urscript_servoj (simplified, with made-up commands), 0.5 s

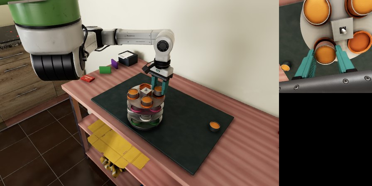R joints -50 79 88 112 -80 -96 -63, 727 -43 204, 0 0 -100, -4 100 0, 46. Torso joints 522. Base. Camera 165 -450 684, 58 55 -59, 70 -71 2
servoj([-0.8785, 1.3728, 1.5397, 1.9546, -1.3951, -1.6741, -1.0991])
rq_move(129)
set_torso([0.522])
set_base([0.000, 0.000, 0.0000])

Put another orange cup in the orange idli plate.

servoj([-0.8831, 1.3534, 1.5599, 1.9496, -1.3699, -1.6606, -1.0916])
rq_move(88)
set_base([0.000, 0.000, -0.0001])
